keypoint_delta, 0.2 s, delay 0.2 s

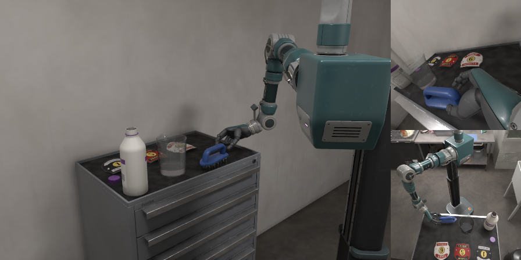R 116 486 1319, -55 54 -64, -76 0 65, 43, tips 15 18 125, 23 76 126, 6 76 125, -10 40 66, -21 39 59. Camera 557, 0 30 95, 100 1 0

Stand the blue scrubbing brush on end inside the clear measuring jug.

R499503499503501497496501503t500500500i500500500m500500500r500500499l500500500
